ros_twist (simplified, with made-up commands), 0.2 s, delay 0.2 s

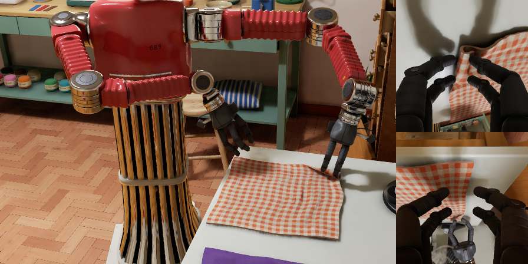R 340 331 862, 18 53 -83, -96 27 -4, 36, tips 18 -26 147, 18 25 147, -18 25 147, -18 -25 147. L 431 582 830, 16 -29 -94, 93 -27 25, 19, tips 18 18 146, 18 -17 146, -18 -18 146, -18 17 146. Camera 1802 271 1699, -88 -5 -47, -3 100 -4

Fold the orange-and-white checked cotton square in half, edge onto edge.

right_twist: {linear: {x: 0.000, y: 0.000, z: 0.000}, angular: {x: 0.00, y: 0.00, z: 0.00}}
right_gripper: {position: 0.036}
right_thumb: {thumb_x: 0.000, thumb_y: 0.000, thumb_z: 0.000}
right_index: {index_x: 0.000, index_y: 0.000, index_z: 0.000}
right_middle: {middle_x: 0.000, middle_y: 0.000, middle_z: 0.000}
right_ring: {ring_x: 0.000, ring_y: 0.000, ring_z: 0.000}
left_twist: {linear: {x: -0.064, y: 0.017, z: 0.042}, angular: {x: 0.40, y: 0.20, z: 0.09}}
left_gripper: {position: 0.013}
left_thumb: {thumb_x: 0.000, thumb_y: 0.034, thumb_z: 0.005}
left_index: {index_x: 0.000, index_y: -0.042, index_z: 0.010}
left_middle: {middle_x: 0.000, middle_y: -0.041, middle_z: 0.010}
left_ring: {ring_x: 0.000, ring_y: 0.042, ring_z: 0.010}
